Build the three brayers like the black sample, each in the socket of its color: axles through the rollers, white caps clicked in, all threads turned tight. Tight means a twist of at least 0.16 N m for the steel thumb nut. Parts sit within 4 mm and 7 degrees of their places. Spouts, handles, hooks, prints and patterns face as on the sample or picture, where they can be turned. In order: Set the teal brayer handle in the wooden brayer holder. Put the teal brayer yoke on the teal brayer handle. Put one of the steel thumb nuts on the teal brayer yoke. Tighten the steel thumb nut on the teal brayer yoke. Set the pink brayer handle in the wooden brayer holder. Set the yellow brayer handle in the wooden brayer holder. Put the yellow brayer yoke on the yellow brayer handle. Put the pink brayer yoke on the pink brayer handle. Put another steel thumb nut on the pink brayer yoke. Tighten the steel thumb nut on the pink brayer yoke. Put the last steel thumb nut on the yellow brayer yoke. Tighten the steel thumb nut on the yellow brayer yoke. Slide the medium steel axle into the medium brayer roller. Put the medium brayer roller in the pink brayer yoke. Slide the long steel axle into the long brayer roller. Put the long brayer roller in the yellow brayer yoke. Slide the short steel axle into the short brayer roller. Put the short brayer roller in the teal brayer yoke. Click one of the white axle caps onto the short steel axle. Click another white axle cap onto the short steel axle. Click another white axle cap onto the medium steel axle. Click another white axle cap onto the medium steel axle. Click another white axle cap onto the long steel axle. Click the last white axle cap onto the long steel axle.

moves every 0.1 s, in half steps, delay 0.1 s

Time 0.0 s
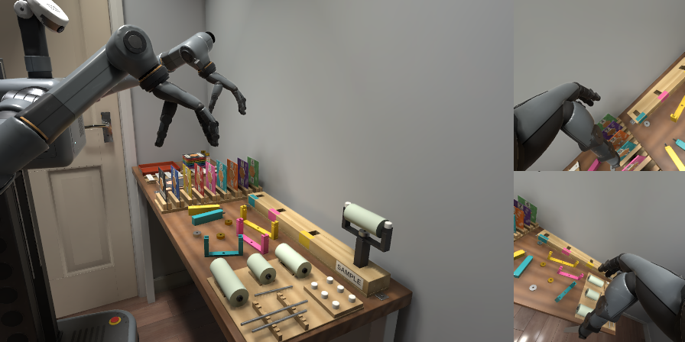C517 R462537436500600500595501532096t517487622i529606624m506607625r482607621e382543385 L476531541500600500405500468096t517513622i529394623m506393625r482393621e392500597

hold
R500494500 L500494500
R500480500e500482500 L500480500e500482500
R500464500e500464500 L500462500e500464500
R497450500e500454500 L497450500e500454500
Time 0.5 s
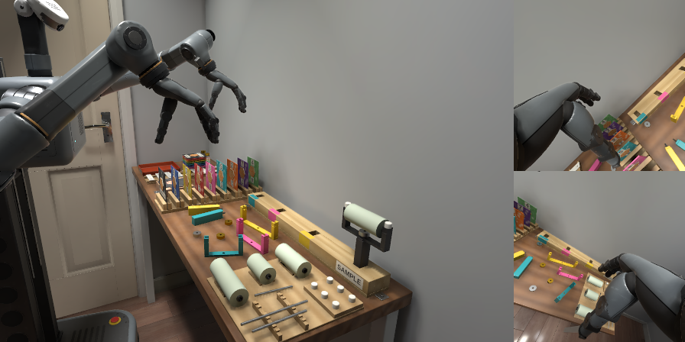C517 R463532436500600500595501532096t517487622i529606624m506607625r482607621e382539385 L476527541500600500405500468096t517513622i529394623m506393625r482393621e392496597

R497448500e503452500 L497448500e498452499
R500452500e503456500 L500454500e498456499
R500462500e500462500 L502462501e500462500
R502474501e494468501 L500474500e500466503
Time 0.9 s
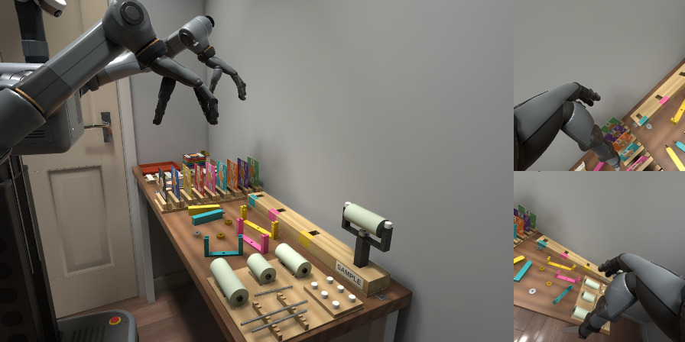C517 R462522436500600500595501532096t517487622i529606624m506607625r482607621e383529385 L476517541500600500405500468096t517513622i529394623m506393625r482393621e392486597

Re494482501
hold
R498500499
hold
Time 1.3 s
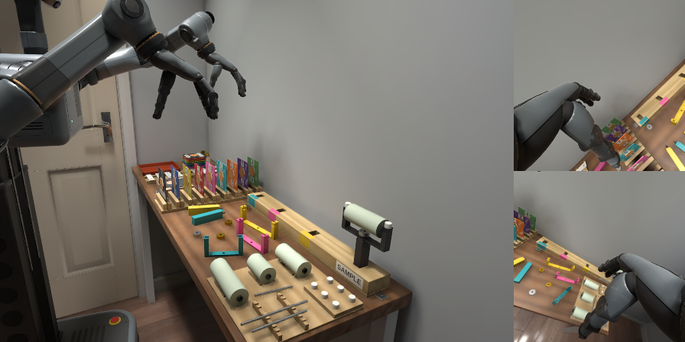C517 R462521436499600500595501532096t517487622i529606623m506607625r482607621e382527385 L476516541500600500405500468096t517513622i529394623m506393625r482393621e392484597

hold
L500498500 B500500503
B500500514
B500500531
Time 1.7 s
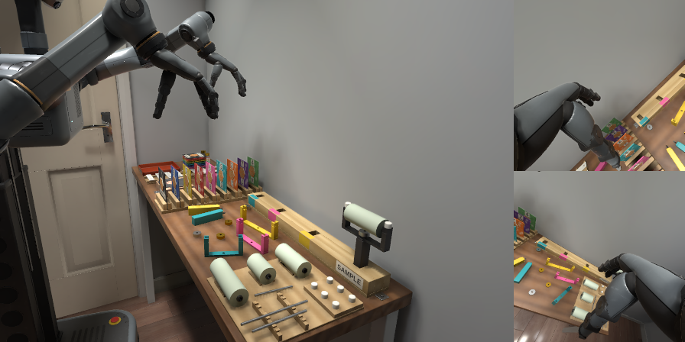C517 R463521437500600500594500533096t517487622i529606623m506607625r482607621e383527386 L475515542500600500406500467096t517513622i529394623m506393625r482393621e391484598

R501500506 L499500504 B500500544
L499500509 B500500543
B500500527
hold
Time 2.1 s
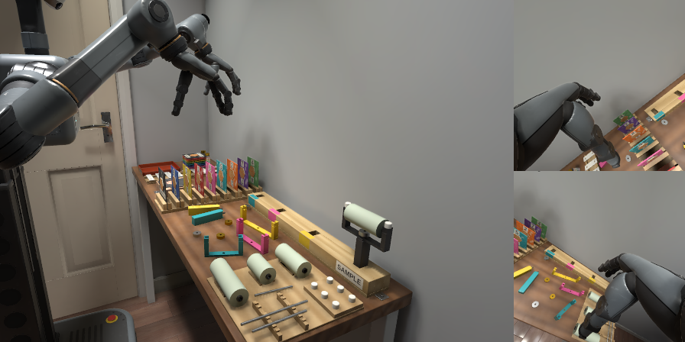C517 R470521455500600499590501543096t517487622i529606623m506607625r482607621e396527393 L469516561500600500410500456096t517513622i529394623m506393625r482393621e379484605

R500500490 L501498488
hold
hold
hold
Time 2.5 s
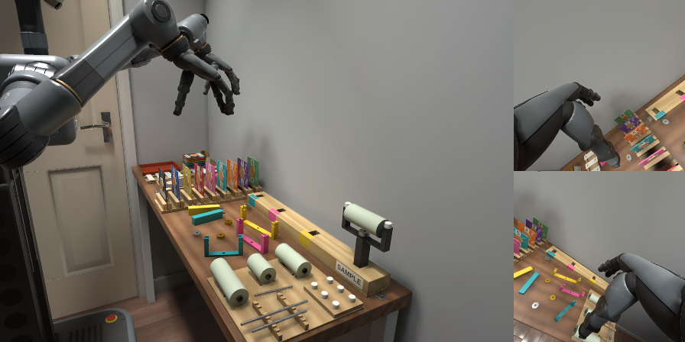C517 R469521452499600500590501543096t517487622i529606623m506607625r482607621e395527392 L470515557500600500410500457096t517513622i529394623m506393625r482393621e380484604

R498498506
hold
hold
hold
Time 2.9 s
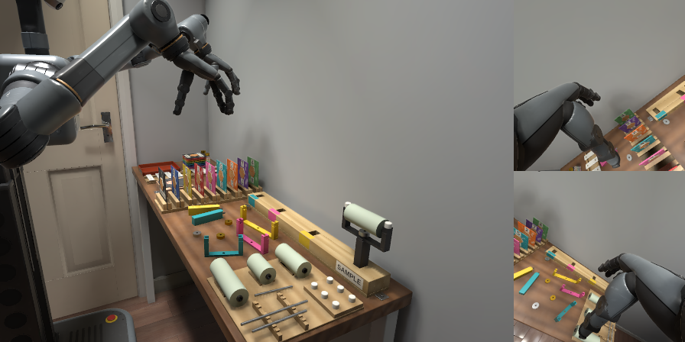C517 R469521453500600500590501543096t517487622i529606623m506607625r482607621e395527392 L470515558500600500410500457096t517513622i529394623m506393625r482393621e380484604

hold
Rr501492501
Rr503463497
Rr505437472
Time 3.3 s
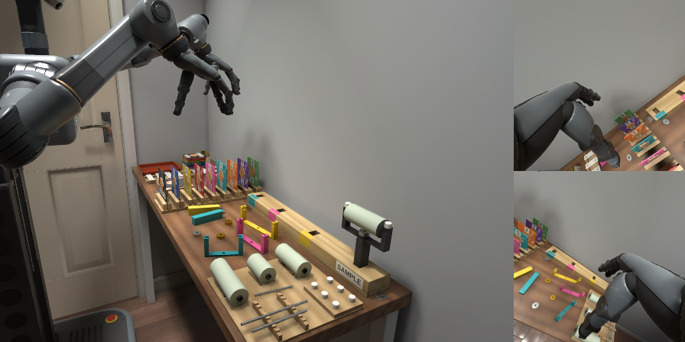C517 R469521453500600500590501543096t517487622i529606623m506607625r483596622e396527392 L470515558500600500410500457096t517513622i529394623m506393625r482393621e380484604

Rr504444451
Rr502469454
Rr500493473
Rr500499491
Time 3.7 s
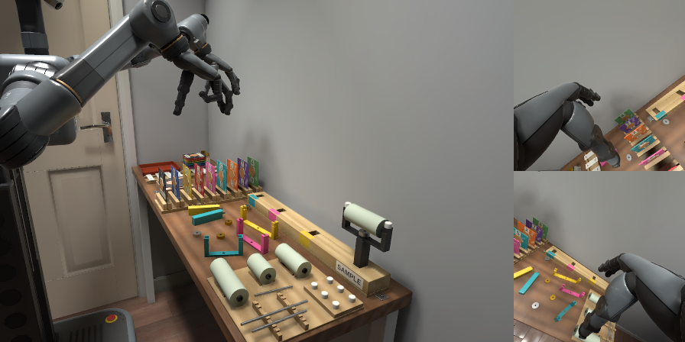C517 R469521453500600500590501543096t517487622i529606623m506607625r487540573e396527392 L470515558500600500410500457096t517513622i529394623m506393625r482393621e380484604

Rr500500494
R500500507500496500500t500505502i499495501m500494500r500501496 L495504504
R498504516502490501500t500511502i499489501m500489500 L487510508500502500500
R497512535504478505500t500511502i499489501m500488500 L474526518
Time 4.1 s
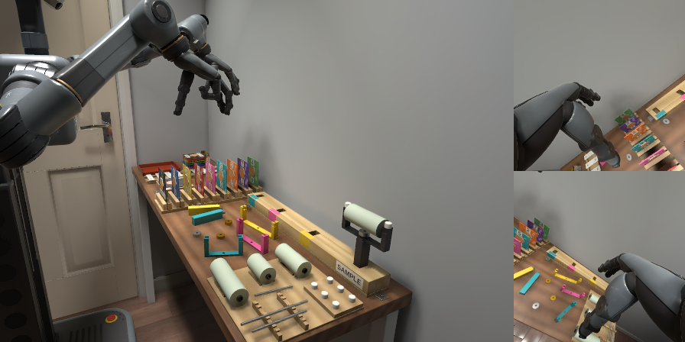C517 R469521454499600500589501546093t517491623i528600625m506602625r487540567e396527393 L469516559500600500410500457096t517513622i529394623m506393625r482393621e378484606

R498524558507466508500t500510500i499488500m500488500 L460542528500504500500
R499538573509458509500t500510500i499488500m500488500 L454560533500506500500
R497554579509452511500t500510500i499489500m500488500 L452574535500506500500
R495566578509450511500t500512500i499489500m500488500 L458584531499506502500
